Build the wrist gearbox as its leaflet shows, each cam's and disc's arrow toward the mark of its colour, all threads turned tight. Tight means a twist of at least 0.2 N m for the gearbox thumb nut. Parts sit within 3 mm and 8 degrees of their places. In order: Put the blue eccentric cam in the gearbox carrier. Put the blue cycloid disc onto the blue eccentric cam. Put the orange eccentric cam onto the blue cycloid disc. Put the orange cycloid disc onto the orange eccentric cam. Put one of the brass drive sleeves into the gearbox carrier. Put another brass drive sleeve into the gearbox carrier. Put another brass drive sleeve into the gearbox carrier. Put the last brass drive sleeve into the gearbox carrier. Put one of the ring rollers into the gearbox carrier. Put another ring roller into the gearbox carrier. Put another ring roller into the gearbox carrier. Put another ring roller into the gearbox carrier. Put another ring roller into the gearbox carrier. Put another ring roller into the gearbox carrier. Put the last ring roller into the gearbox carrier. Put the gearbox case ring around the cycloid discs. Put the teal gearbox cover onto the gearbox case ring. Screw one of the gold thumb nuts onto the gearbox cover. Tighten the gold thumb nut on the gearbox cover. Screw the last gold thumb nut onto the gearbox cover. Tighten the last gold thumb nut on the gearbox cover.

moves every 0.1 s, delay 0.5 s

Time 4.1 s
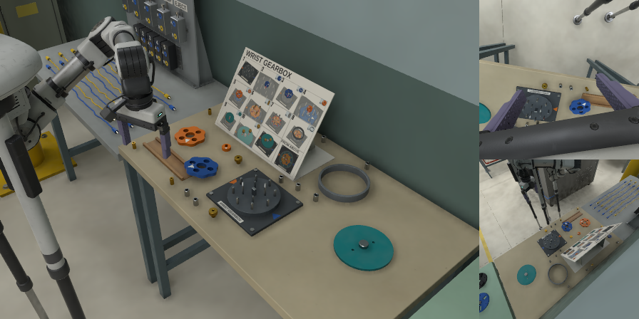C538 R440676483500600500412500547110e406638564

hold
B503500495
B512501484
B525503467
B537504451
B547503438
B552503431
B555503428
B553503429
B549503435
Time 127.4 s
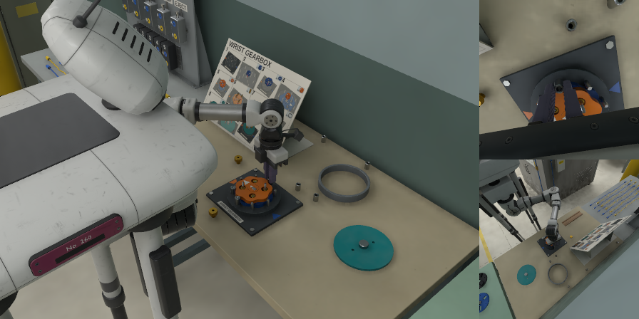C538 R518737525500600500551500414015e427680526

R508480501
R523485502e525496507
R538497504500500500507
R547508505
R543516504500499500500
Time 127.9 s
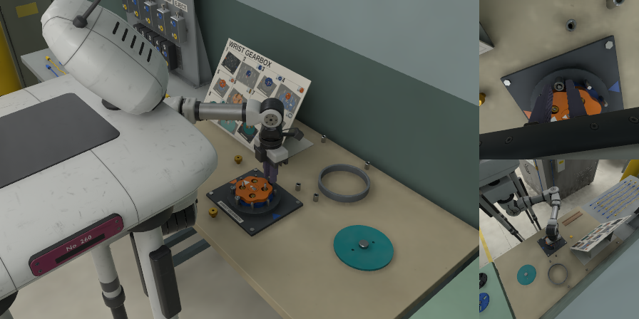C538 R519735525500600500551500414022e427678526

R532519503
R518515502
R507508501
hold
hold
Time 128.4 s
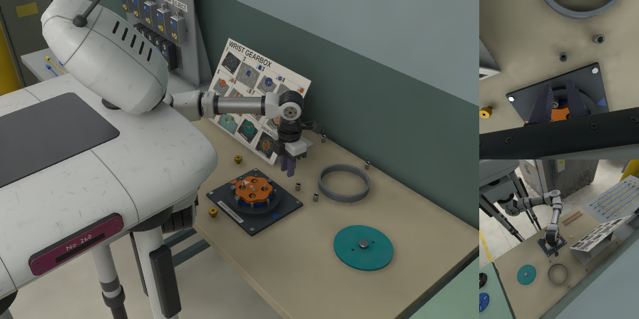C538 R536734527500600500552500414027e445678530

R500500500
hold
hold
R500510500
R500518499
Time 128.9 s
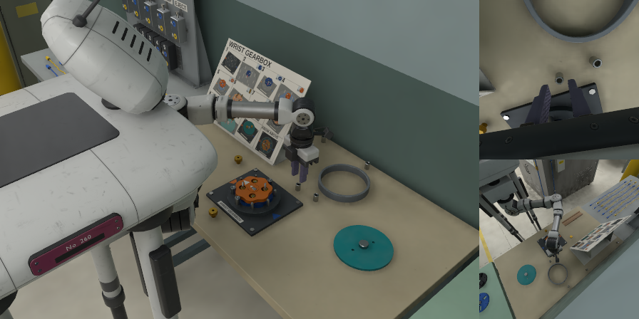C538 R540738527500600500552500415029e449680531

R500520499
R500515500
R500508500
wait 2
R500500500500500500471
hold
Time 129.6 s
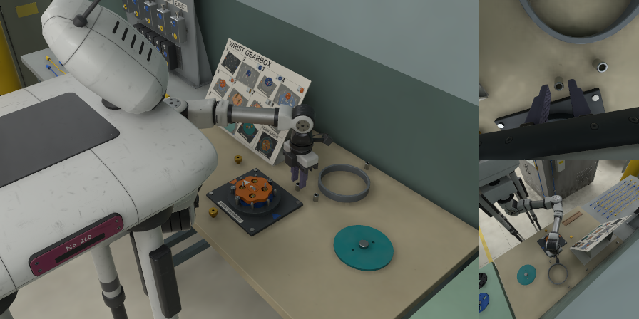C538 R540745527500600500552500415029e449683531

hold
hold
hold
hold
hold
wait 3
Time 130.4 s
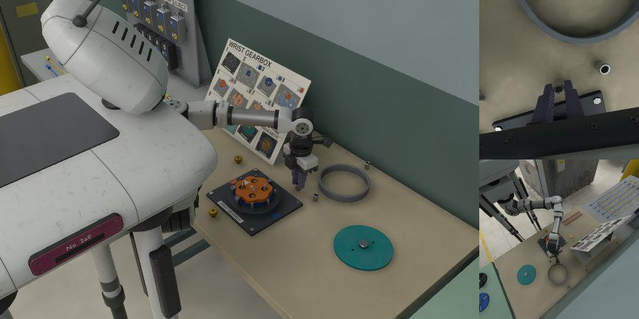C538 R540746527500600500552500415014e449684531

R500494500
R500486500
R500476500
R498471499
R490470493
R480472485
R471475479
R467478477
R466486476500500501500e470497494
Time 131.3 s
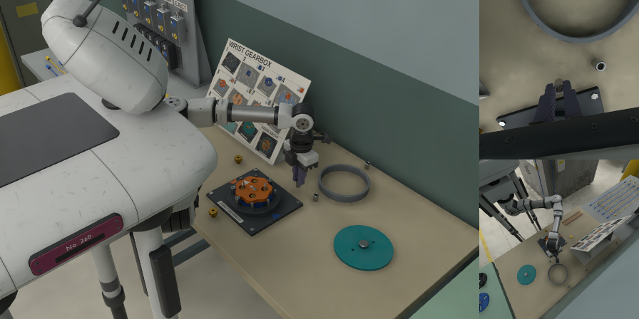C538 R540739527500600500552500415014e449679531

R468494478e473499493
R480509486e482505496
R492519494e493509499
R500517499
hold
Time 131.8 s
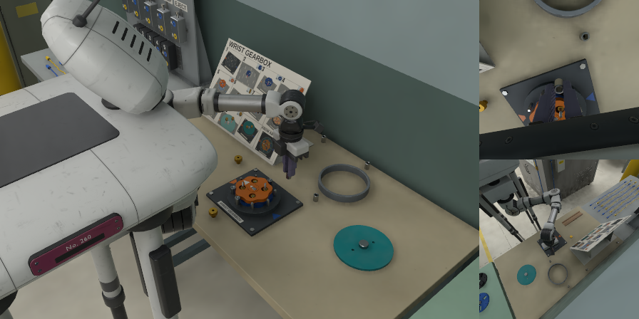C538 R529726519501600500552500415014e437674528

hold
hold
R500503499
R500506499
R500508499
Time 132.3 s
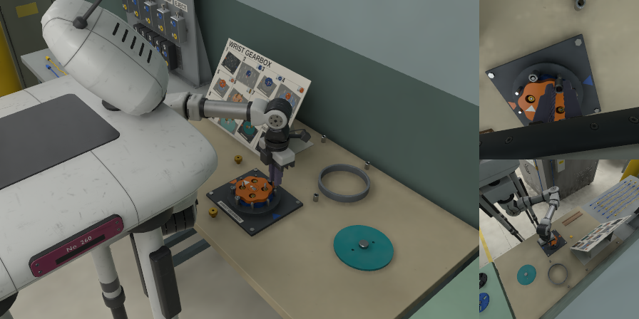C538 R522731514500600500552500415014e432676527

R500509500
R500512500
R500513500
R500509500
hold
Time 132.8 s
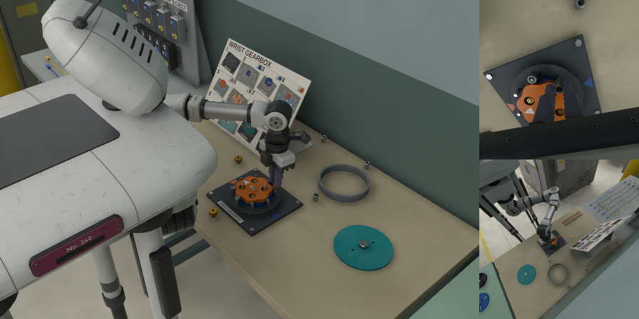C538 R522733513500600500552500415014e432677527

hold
R500500500
hold
R500500500500500500510
R500500500500500500508
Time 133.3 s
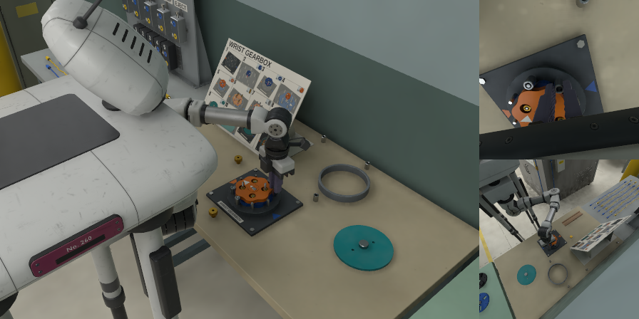C538 R522737513500600500552500415014e432679527

hold
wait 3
R500494500
R500485500
R508480500
R522483501
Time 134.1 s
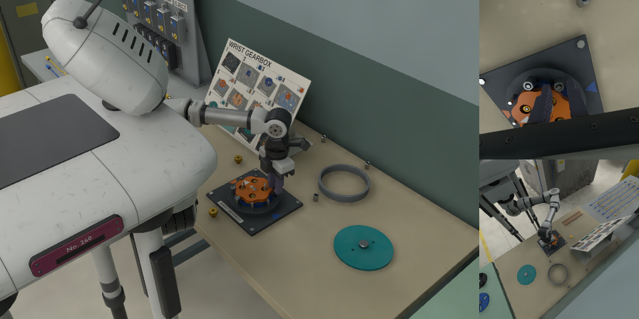C538 R522737514500600500552500415022e432679527

R537491502500500500507
R545502502
R548510502
R549513502500501499500
R542514502
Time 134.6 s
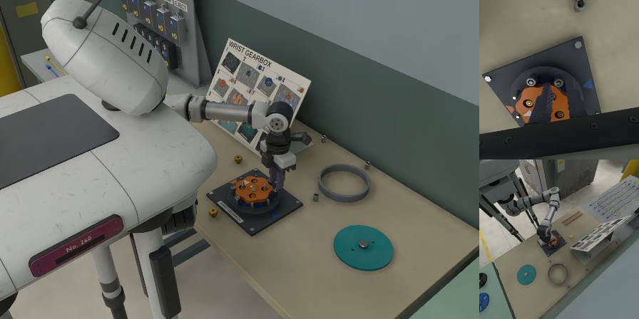C538 R525731514500600500552500415022e436676528

R530516501
R517514501
R508507500
hold
hold
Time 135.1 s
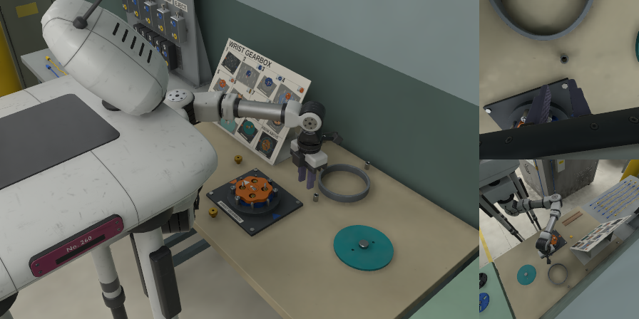C538 R548735515500600500551500414029e459677531

hold
R499509501
R499518500e498514501
R499521500e501515502
R500515500
R500508500
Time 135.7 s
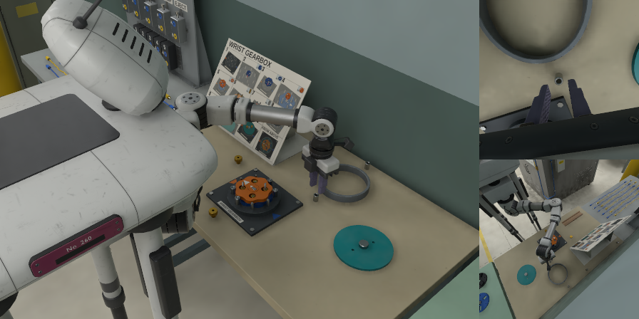C538 R553738515500600500551500414029e463679531

hold
hold
R500499500499500500471
hold
hold
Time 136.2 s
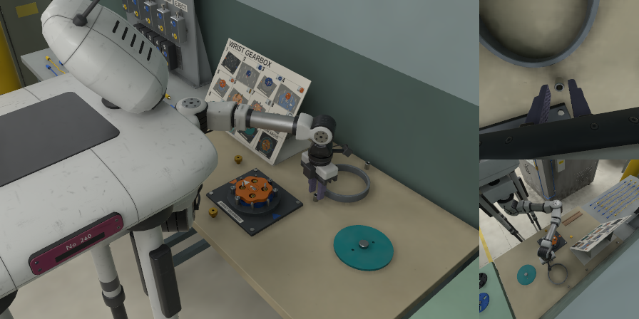C538 R552745515500600500551500414029e463683531

hold
hold
hold
hold
hold
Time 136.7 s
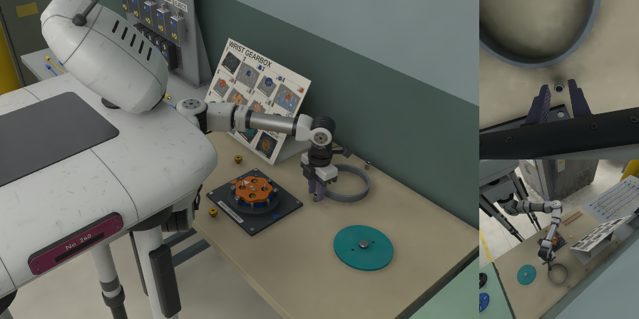C538 R552746515500600499551499414022e463684531

R500494500
R500487500
R500477500
R497471499
R485470495
R470474491
R458480487
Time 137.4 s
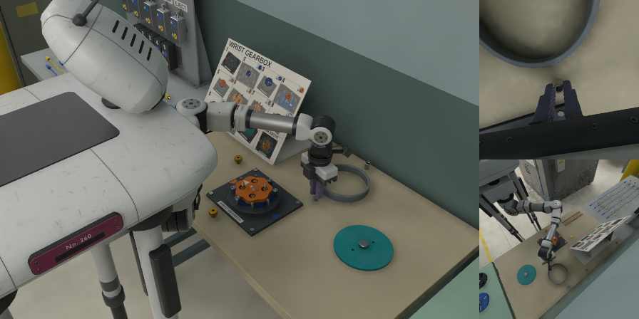C538 R552743515500600499551499414014e463682531

R452483485500500501500
R450485484500500501500
R450486484
R452492485
R457500486500500501500e460504490
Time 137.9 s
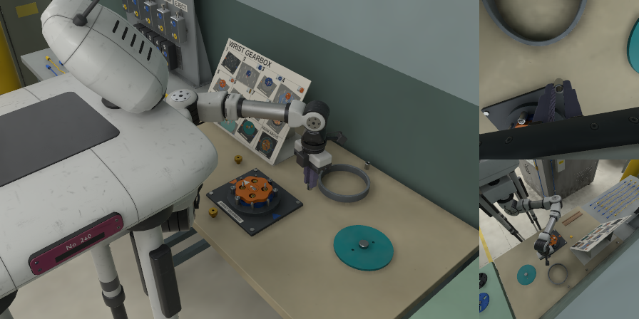C538 R540729511501600499551499414014e453676531

R473512491
R489520496
R499516500
hold
R500501500
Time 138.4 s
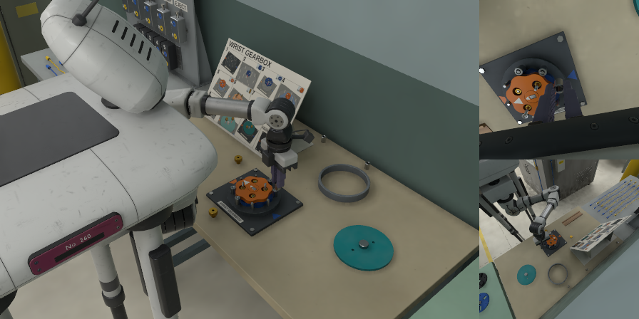C538 R517725503501600500552500414014e431673526

hold
hold
R500503500
R500506500
R500508500
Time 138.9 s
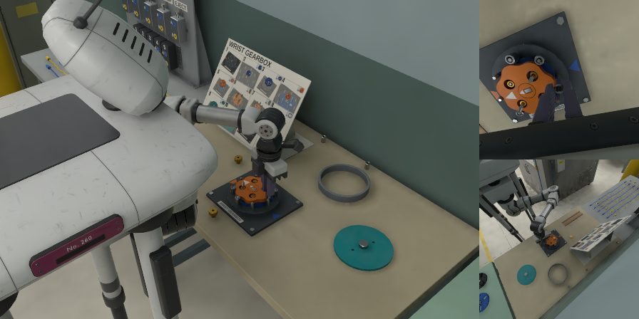C538 R516730503500600500551500414014e428676526

R501509500
R501512500
R500514500
R500509500
R500504500
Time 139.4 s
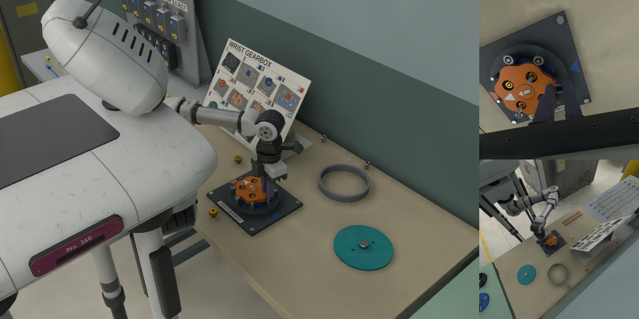C538 R516733503500600500551500414014e428677526

hold
hold
hold
R500499500500500500510
R500499500500500500508
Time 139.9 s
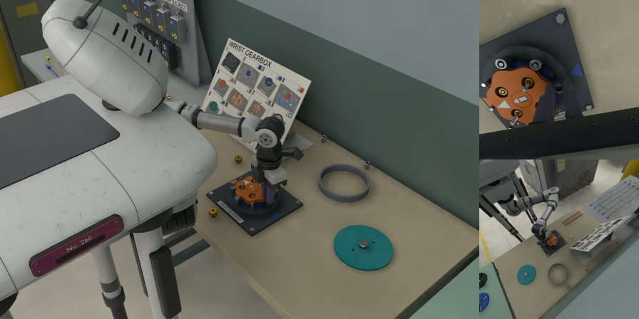C538 R516737503500600500551500414014e428680526

hold
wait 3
R500495500
R500485500
R506478504501500498500
R517475510502500495500
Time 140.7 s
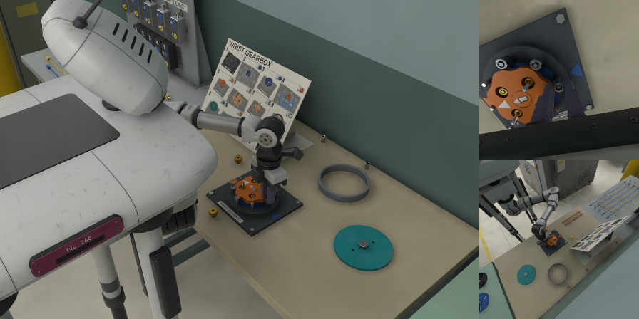C538 R516737503500600500551500414022e428679526

R530482518504500493507
R540492523505500492500
R545501526505500492500
R546504526505500491500e526510507
R546505527505500491500
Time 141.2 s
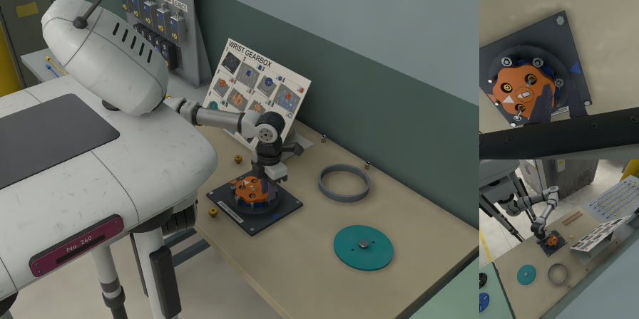C538 R518731504502600501551500414022e429676526

R547505527505500491500
R547505527505500491500
R547505527505500491500
R546504527506500491500
R546504527506500491500
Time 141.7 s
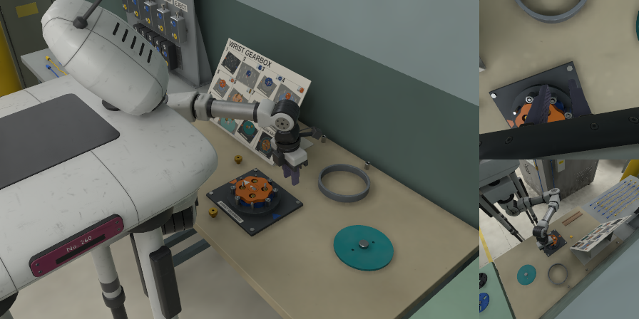C538 R540729518517598509551500414029e441678529

R546505527505499491500
R546505528505499490500
R546505528506500490500
R546504528506500491500
R547505527505500491500
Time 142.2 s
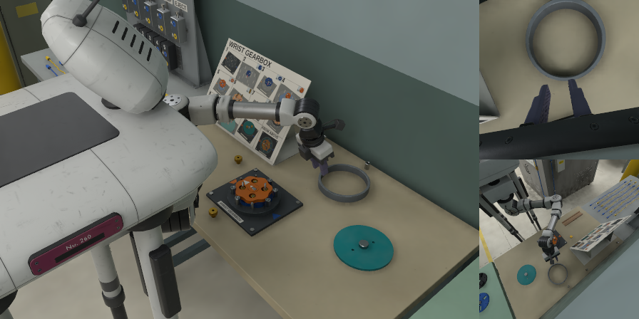C538 R561731530529594517551500414029e455681531

R547506527505500491500
R540509524505500492500
R530512518504500494500
R519511511
R509506505
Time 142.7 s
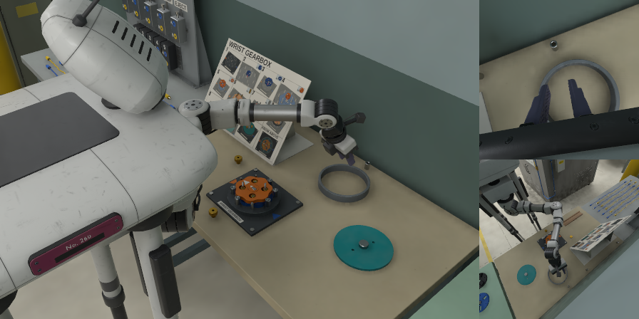C538 R584733544542587525552500414029e470686530

R502502501
hold
hold
R500510500
R501518499
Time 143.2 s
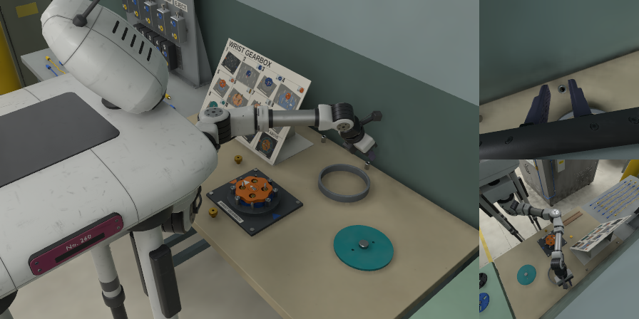C538 R599738553550581530552500414029e480690528

R501520499
R501514500
R500507500
hold
R500500500
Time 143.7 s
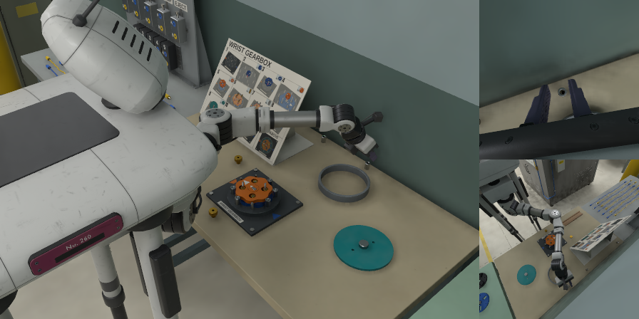C538 R599740553550581530552500414029e479692528

R500500500500500500471
hold
hold
hold
hold
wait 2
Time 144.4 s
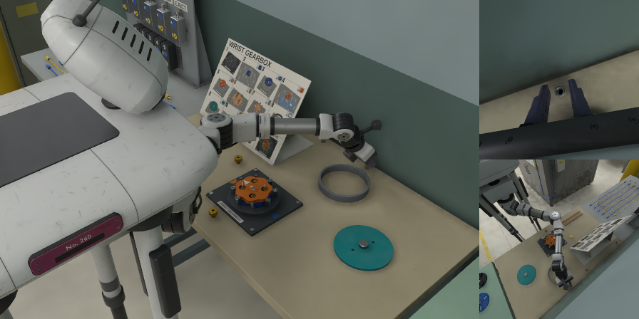C538 R600745553550581530552500414029e480694528

hold
R500494500
R500486500
R499476500
R497472498
R484473491500505500500
R470479483500509500500
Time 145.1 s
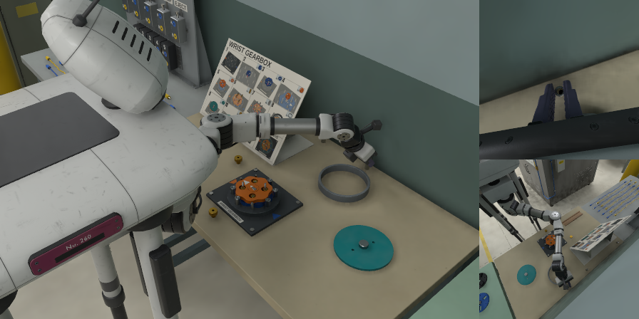C538 R600745553550581530552500414015e480693528

R458486478500513500500
R453492474500514500500
R451495473500514500500
R451495472500514500500
R451494472499514501500
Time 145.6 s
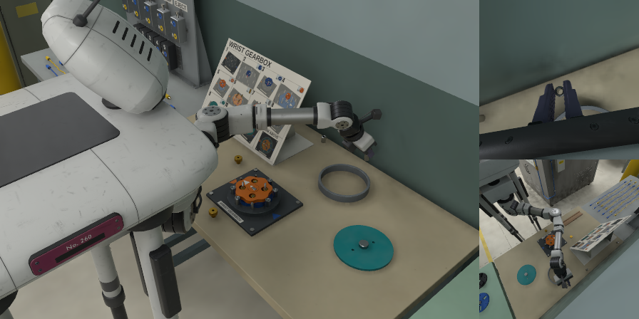C538 R592732548553581526545500411015e472688530

R451495472499514501500
R451495472500514501500
R451495472500515500500
R451495472500515500500
R451495473499514500500
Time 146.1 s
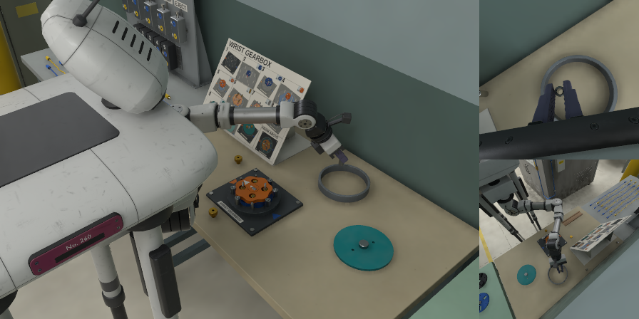C538 R570728536557581515525500403014e446689530

R451495472499514501500
R451495472499514501500
R451495472500515501500
R451495472500515500500e458514471
R451495472500514500500
